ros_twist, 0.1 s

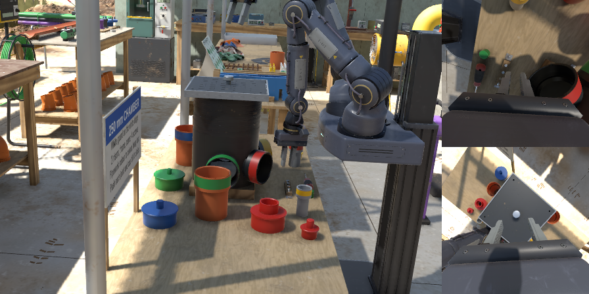R 515 -19 1288, 24 24 -94, 70 -72 0, 55. L 296 73 797, 6 -3 -100, 95 31 5, 20. Base. Camera 467 1897 1420, 4 -95 -30, -100 -5 4

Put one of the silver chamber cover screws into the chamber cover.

right_twist: {linear: {x: 0.000, y: 0.000, z: 0.000}, angular: {x: 0.00, y: 0.00, z: 0.00}}
right_gripper: {position: 0.055}
left_twist: {linear: {x: -0.044, y: -0.063, z: -0.144}, angular: {x: 0.07, y: 0.15, z: 0.45}}
left_gripper: {position: 0.020}
cmd_vel: {linear: {x: 0.000, y: 0.000}, angular: {z: 0.00}}
